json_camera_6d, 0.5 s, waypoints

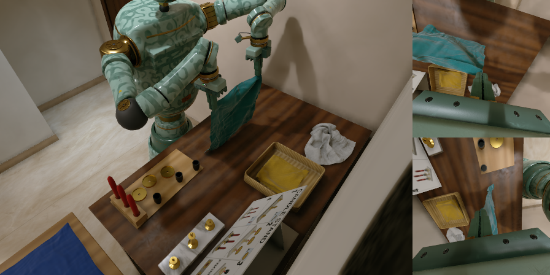R 25 -114 937, 13 70 70, -73 -41 55, 2. L 215 -272 1072, 11 72 68, 67 -57 49, 2. Base. Camera 897, -2 -69 -72
{"right": {"position": [0.025, -0.114, 0.937], "rotation": [-0.670, 0.584, -0.458, -0.730, -0.410, 0.546], "gripper": 0.002}, "left": {"position": [0.215, -0.272, 1.072], "rotation": [-0.738, -0.401, 0.543, 0.666, -0.565, 0.487], "gripper": 0.002}, "base": [0.000, 0.000, 0.000]}

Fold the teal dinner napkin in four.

{"right": {"position": [0.062, -0.056, 0.948], "rotation": [-0.669, 0.585, -0.459, -0.719, -0.352, 0.599], "gripper": 0.000}, "left": {"position": [0.253, -0.215, 1.084], "rotation": [-0.729, -0.339, 0.595, 0.663, -0.567, 0.489], "gripper": 0.000}, "base": [0.000, 0.000, 0.000]}
